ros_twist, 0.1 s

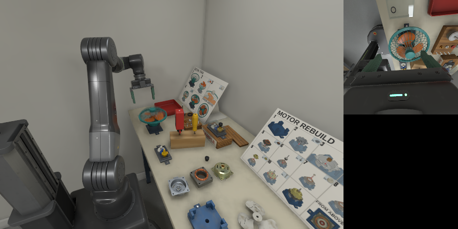R 314 447 198, 1 -26 -97, 100 3 0, 110. Base. Camera 146 -472 649, 30 80 -52, 93 -37 -2

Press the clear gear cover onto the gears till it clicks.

twist: {linear: {x: 0.023, y: 0.200, z: -0.079}, angular: {x: -0.14, y: -0.03, z: -0.02}}
gripper: {position: 0.110}
cmd_vel: {linear: {x: 0.000, y: 0.000}, angular: {z: 0.00}}
